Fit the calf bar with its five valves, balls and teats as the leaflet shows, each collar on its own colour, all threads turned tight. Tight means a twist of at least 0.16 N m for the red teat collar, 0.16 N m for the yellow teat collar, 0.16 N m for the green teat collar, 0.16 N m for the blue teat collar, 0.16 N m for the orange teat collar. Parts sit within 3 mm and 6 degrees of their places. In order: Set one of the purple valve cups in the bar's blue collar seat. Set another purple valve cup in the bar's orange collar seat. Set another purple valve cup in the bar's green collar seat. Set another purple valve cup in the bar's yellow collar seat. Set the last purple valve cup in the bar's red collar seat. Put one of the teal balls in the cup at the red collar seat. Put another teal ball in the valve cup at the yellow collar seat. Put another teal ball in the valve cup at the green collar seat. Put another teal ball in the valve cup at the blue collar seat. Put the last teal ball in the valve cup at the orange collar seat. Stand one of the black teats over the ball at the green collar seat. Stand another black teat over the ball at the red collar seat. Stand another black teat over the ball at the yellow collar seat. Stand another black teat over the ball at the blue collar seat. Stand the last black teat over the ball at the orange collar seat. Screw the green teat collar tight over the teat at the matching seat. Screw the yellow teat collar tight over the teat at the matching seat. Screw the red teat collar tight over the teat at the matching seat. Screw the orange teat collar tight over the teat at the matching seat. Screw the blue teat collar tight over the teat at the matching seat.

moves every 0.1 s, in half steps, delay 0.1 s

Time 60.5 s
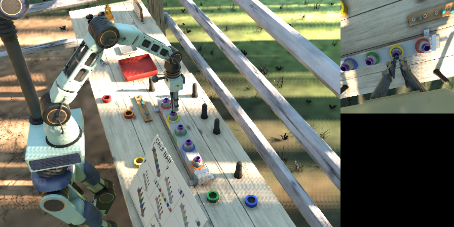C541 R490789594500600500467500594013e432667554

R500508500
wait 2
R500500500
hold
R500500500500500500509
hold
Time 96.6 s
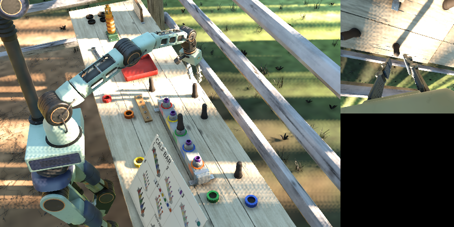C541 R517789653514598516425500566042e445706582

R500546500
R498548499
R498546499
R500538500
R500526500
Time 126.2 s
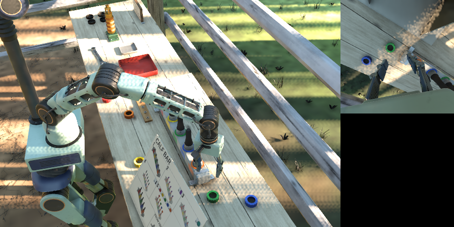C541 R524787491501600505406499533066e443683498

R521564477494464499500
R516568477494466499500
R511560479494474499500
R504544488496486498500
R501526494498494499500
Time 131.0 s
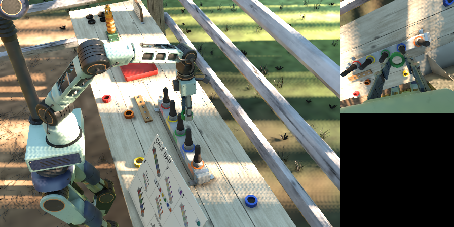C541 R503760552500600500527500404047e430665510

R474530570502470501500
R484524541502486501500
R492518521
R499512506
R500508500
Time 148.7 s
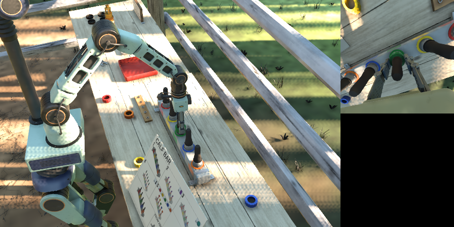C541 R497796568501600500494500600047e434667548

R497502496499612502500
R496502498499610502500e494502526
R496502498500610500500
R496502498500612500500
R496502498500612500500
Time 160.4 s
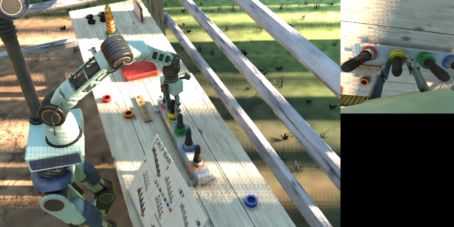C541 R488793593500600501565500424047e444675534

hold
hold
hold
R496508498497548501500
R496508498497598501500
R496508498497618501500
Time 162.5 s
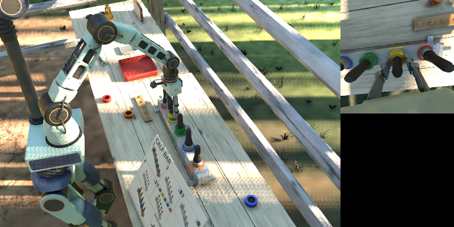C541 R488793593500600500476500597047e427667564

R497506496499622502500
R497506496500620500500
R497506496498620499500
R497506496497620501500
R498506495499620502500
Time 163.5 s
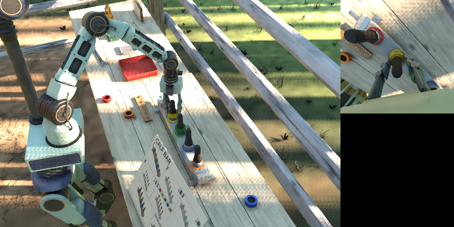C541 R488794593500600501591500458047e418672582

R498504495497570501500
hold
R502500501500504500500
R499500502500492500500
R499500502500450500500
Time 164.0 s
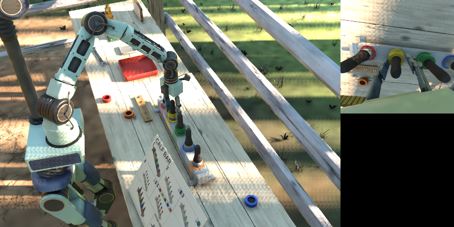C541 R488794593500600500566500424058e417673585

R500500500500406500500
R501500498500386500500
R500500500500382500500
R499500502502380501500
R500500500501382503500
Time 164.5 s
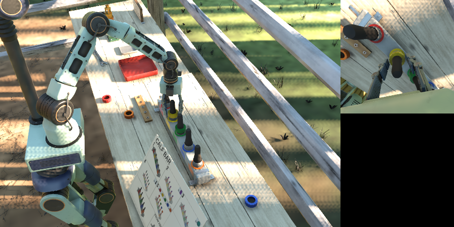C541 R488794593500600500600500496058e420670578

R500500500500384500500
R500500500500384500500
R498500499500382500500
R500500500502382501500
R500500500501384503500
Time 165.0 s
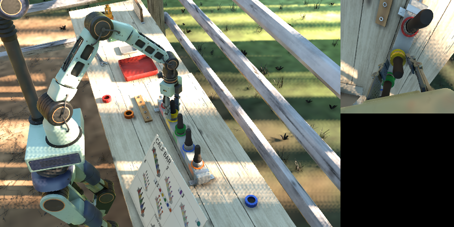C541 R488794593500600500537500593058e426667566

R502500501499382502500e517500475
R500500500500382500500
R497500501502382501500
R500500500502382501500
R500502500500382500500
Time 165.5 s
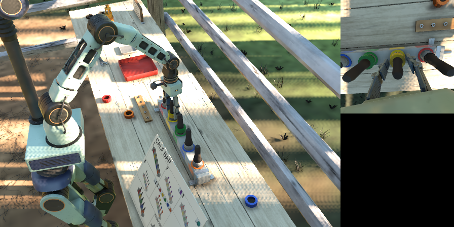C541 R488794593500600500441500581058e430667560

R500502500500382500500
R500500500500382500500
R500500500500382500500
R500500500501382503500
R500500500501382503500
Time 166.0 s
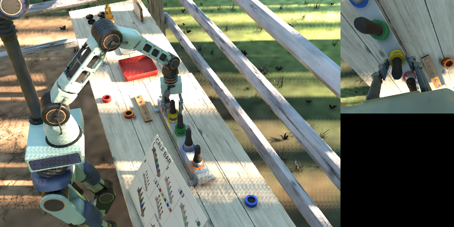C541 R488794593501600500402500482058e435668551

R500500500500384500500
R497500501500380500500
R498500499502380501500
R503502499502382501500
R500500500500382500500
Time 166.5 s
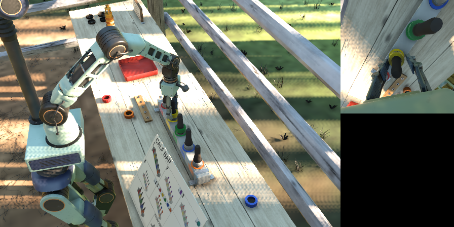C541 R488794593500600500485500401058e442672539

R499500502500384500500
R499500502502390501485
R500502500502430501500
hold
hold
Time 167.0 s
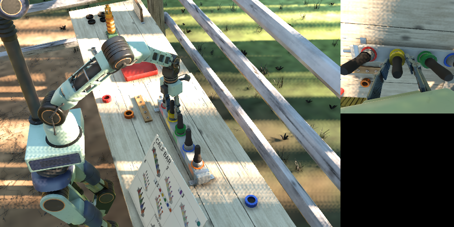C541 R488794593500600500565500424047e445676533

R500500500500500500500
R500500500500500500496
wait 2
R500500500500550500500
R500500500500600500500
R500502500500618500500
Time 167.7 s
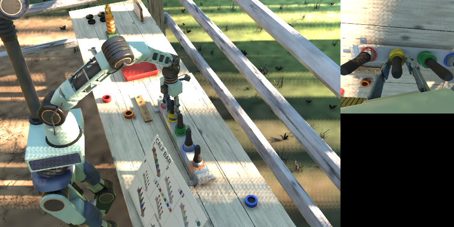C541 R488794593500600500544500410047e443674536

R500502500498618499500
R499502497498618499500
R499502497500618500500
R500502496499618502500
R500500496497618501500
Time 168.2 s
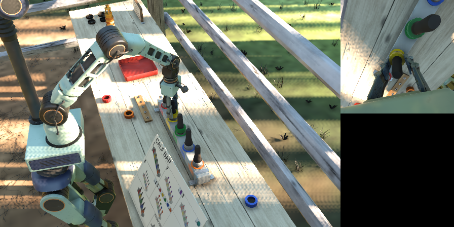C541 R488794593500600501438501421047e438670545

R500500496497618501500
R498500495497616501500
R498500495497618501500
R498500495497620501500
R496500494497618501500
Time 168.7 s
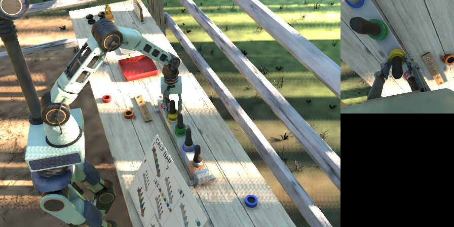C541 R488794593500600501401500511047e434668552

R496500494497620501500
R496500494497620501500
R496500494499618502500
R496500496499618502500
R496500496499618502500
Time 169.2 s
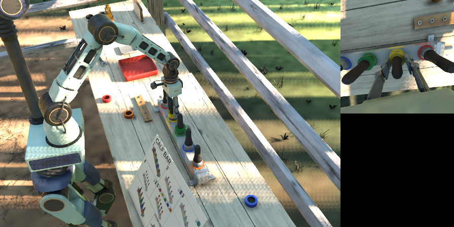C541 R488795593501600501466500594047e429667562

R496500496499618502500
R495500497499620502500
R495500497499620502500e479508541
R495500497499618502500
R496500498497618501500
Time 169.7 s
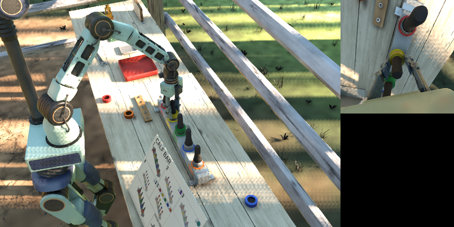C541 R488795593500600500578500563047e423669573

R496500498498620499500
R496500498500620500500
R498500499500618500500
R498500499497618501500
R500500500497612501511
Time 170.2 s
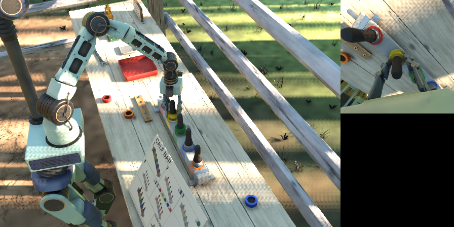C541 R488795593500600501595500468047e419671581

R501500498500568500500
hold
hold
R499500502498492499500
R499500502500450500500
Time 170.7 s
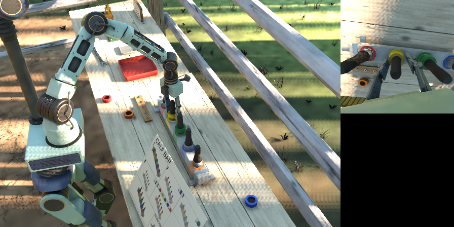C541 R488795593500600500565500424058e417674585

R500500500499404502500
R501500498500384500500
R500500500500382500500
R498500499500382500500
R500500500502382501500
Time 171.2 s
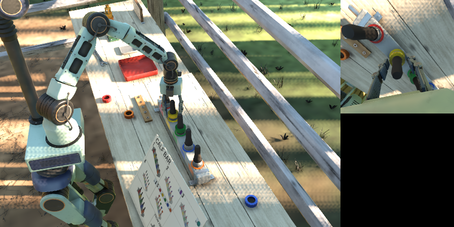C541 R488795593500600499600500507058e421670576

R500500500501382503500
R500498500499382502500
R499500502500382500500
R500500500502380501500
R500500500502380501500
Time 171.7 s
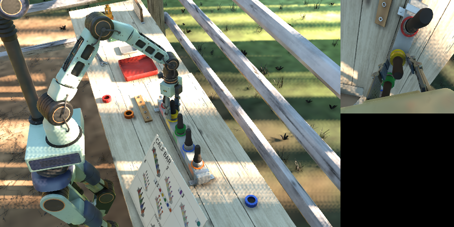C541 R488795593500600500537500593058e426668567

R500500500500382500500
R500500500500382500500
R500500500499382502500
R500500500501382503500
R499500502502382501500
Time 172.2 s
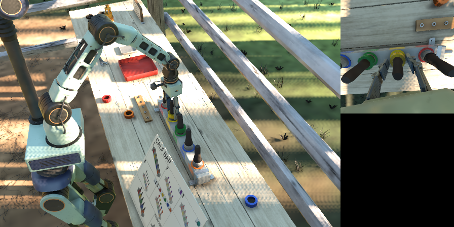C541 R488795593500600499441501581058e430667560

R500500500502380501500
R498500499500382500500
R500502500500382500500
R500502500500384500500e515506474
R500500500502382501500
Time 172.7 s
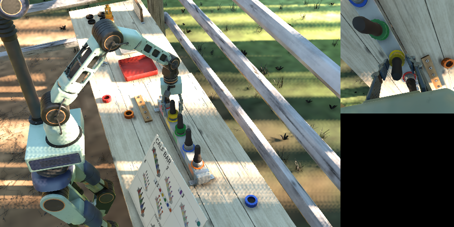C541 R488795593500600500402500482058e435668550

R498500499502380501500
R500500500500382500500
R499500502500384500500
R500500500500380500500
R501500498502382501500
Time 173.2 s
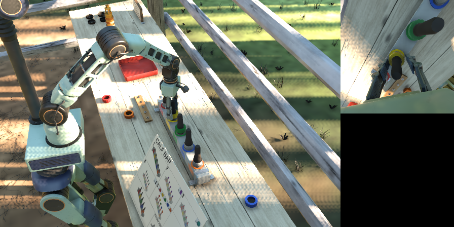C541 R488795593500600500473500404058e440671542

R500500500502382501500
R501500503500392500483
R500500500500430500500
R500502500
R498502499500498500500
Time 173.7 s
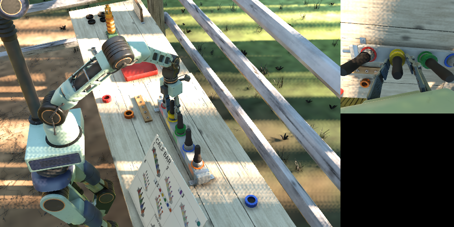C541 R488795593500600500564500423048e445676533

hold
R498502499500500500493
hold
hold
R498502499499548502500
R498502499499594502500
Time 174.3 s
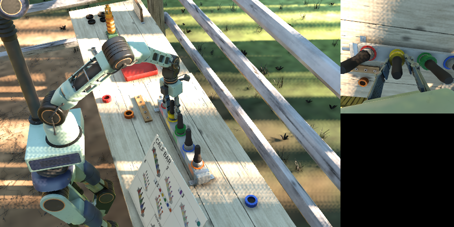C541 R488795593500600500565500424047e445676533

R498502499500610500500
R498502499500612500500
R499502497500612500500
R499502497500612500500
R499502497497612501500
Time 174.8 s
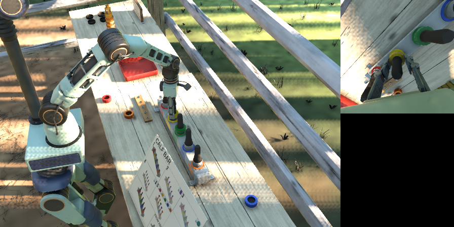C541 R488795593500600500465500406047e440671543

R499502497497614501500
R500502496498614499500
R498502495497612501500
R498502495499612502500
R498502495497612501500
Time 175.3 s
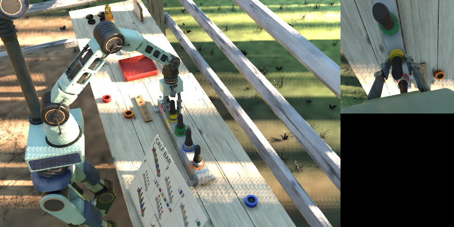C541 R488795593500600500404500473047e436669550

R498502495497612501500
R496502494497612501500
R496502494497612501500
R496502494499610502500
R496502496499612502500
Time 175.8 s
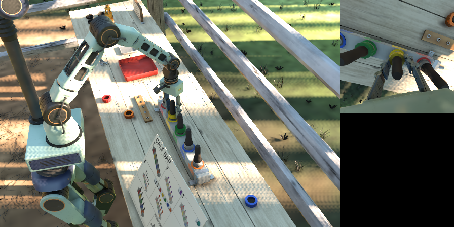C541 R488795593501600501436500577047e430667560

R496502496499612502500
R496502496499612502500
R496502496499614502500
R496502496499614502500
R495502497499612502500
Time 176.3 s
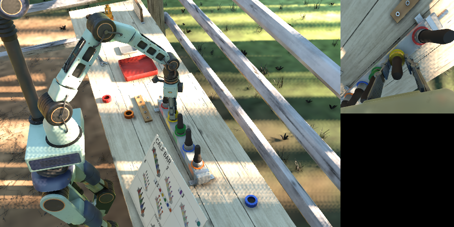C541 R488795593501600500525500597047e427668567

R495502497499610502500
R496502498500612500500
R496502498500612500500
R496502498499612502500
R498502499500612500500
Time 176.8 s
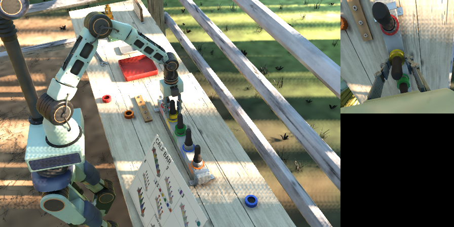C541 R488795593500600500596500527047e422670575

R498500499498608499500
R498500499497596501500
R499500497500584500500
R501500498500574500500e485516530
R501500498497570501500
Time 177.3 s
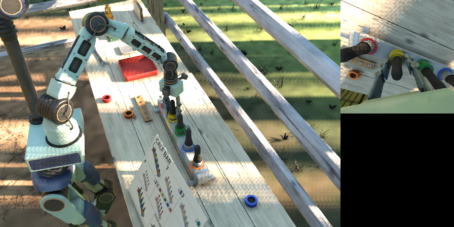C541 R488796593500600501578500438047e418673583

R501500498497560501500
R501500498500548500500
R502500496500532500500
R500500500500496500500
hold
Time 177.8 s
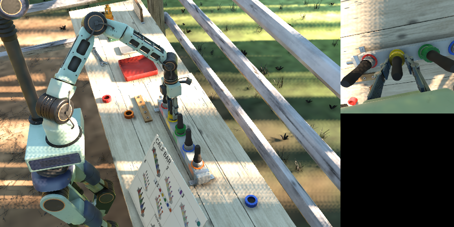C541 R487796593500600500540500408047e415676589

hold
hold
hold
R500500500500498500511
hold
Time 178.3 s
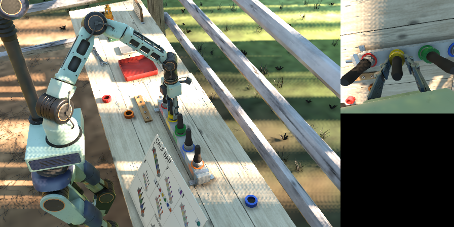C541 R487796593500600500544500410047e415676588

hold
hold
R500498500
R500482500
R500462500
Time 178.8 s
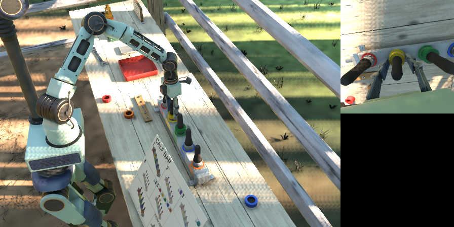C541 R487795593500600500545500411058e416676588

R500434500
R500408500500498500508
R496396503500488500500
R493396505500476500500
R471410517499456502500
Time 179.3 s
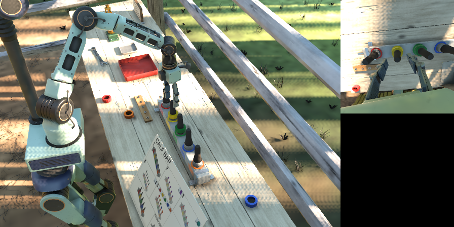C541 R487773593501600500551500414066e409667583

R445430533499438502500
R424462549500428500500
R414492555500422500500
R412514554499418502500
R411526556499412502500
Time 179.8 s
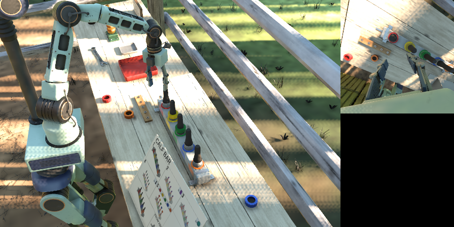C541 R470761604501600500592500460066e396656573

R411532556499410502500
R415536553502412501500
R416540552502408501500
R417542550499408502500
R418544553499408502500
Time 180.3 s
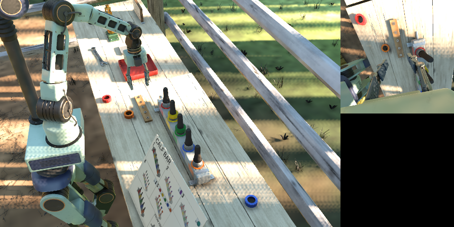C541 R446771619501600500590500544066e390653570

R418548553502406501500
R419548549502410501500e490510524
R420548547502410501500e489516530
R419550549501412503500e495518533
R422550548499416502500e498522535
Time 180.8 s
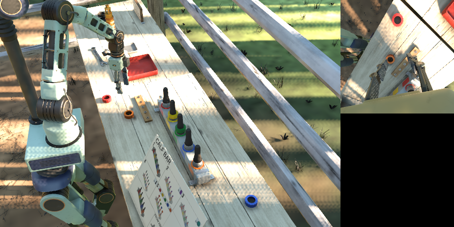C541 R421786634500600500516500599066e387657579

R421554550500420500500
R424554549502426501500
R426554545502432501500
R433552540502442501500
R451540531502462501500
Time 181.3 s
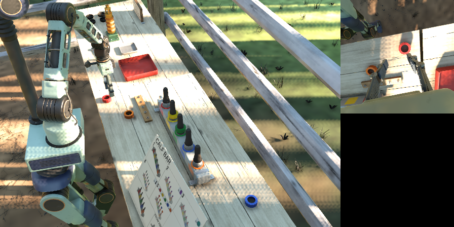C541 R403799646500600499455501589066e386664588

R470528519502482501500
R487516509
R495508502
R499504502
hold
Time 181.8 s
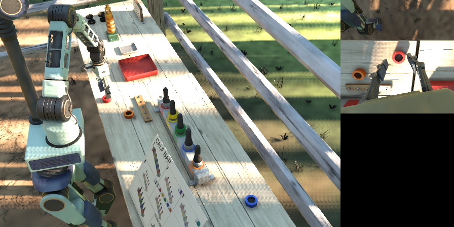C541 R396805650500600500444500583066e385668593

hold
hold
R502514505
R504528509
R504536509
R503532504
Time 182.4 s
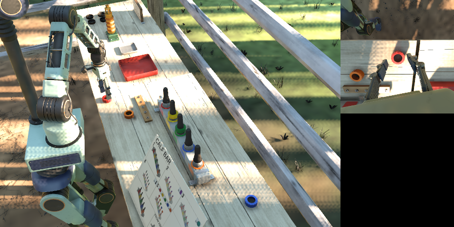C541 R397808651500600500444500583066e385671596

R500524500
R500514500
R500506500
hold
hold
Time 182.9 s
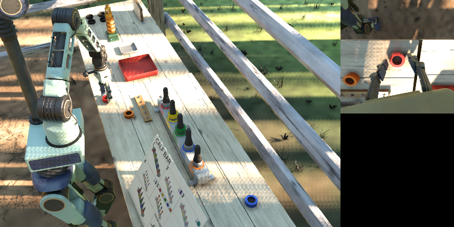C541 R397814652500600500444500583066e386674599

R500500500499500502477
hold
hold
hold
hold
